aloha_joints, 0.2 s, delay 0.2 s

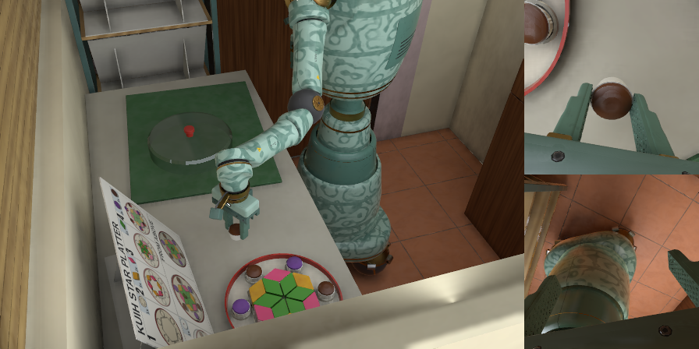R joints 32 44 -70 119 71 -103 101, 294 -176 -8, 0 1 -100, 0 -100 -1, 110. L joints -31 38 88 60 77 -118 40, -64 746 72, 0 0 -100, 99 -11 0, 40. Torso joints 377. Base. Camera -596 1423 1034, 41 -61 -67, -83 -56 0
[-0.538, 0.669, 1.537, 1.048, 1.350, -2.057, 0.692, 0.36, 0.555, 0.761, -1.226, 2.071, 1.247, -1.801, 1.761, 1.00, 0.377, 0.000, 0.000, 0.000]

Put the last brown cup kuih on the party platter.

[-0.539, 0.671, 1.538, 1.041, 1.349, -2.054, 0.686, 0.32, 0.554, 0.760, -1.227, 2.073, 1.246, -1.804, 1.764, 1.00, 0.377, -0.053, 0.043, 0.000]
